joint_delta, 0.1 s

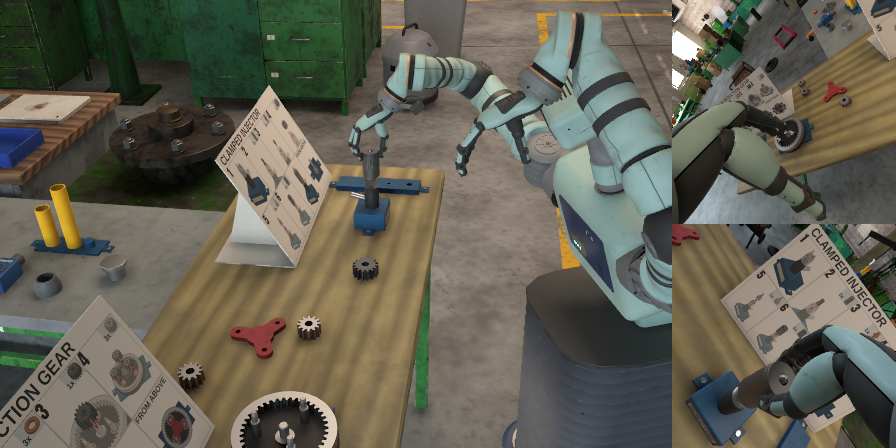R joints 96 103 -45 116 122 -99 79, 515 -329 176, 0 4 -100, 100 -8 -1, 31, tips 12 16 105, 18 60 106, 3 60 106. L joints 161 73 -74 94 163 -142 114, 424 171 393, 0 0 -100, -100 0 0, 81, tips 13 10 103, 18 -89 104, 3 -90 105. Torso joints 103. Base. Camera 780 1052 880, -11 -84 -53, -99 16 -5

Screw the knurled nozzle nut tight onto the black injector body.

R491501498504490513498485t501515497i500490498m500496499 B500500500
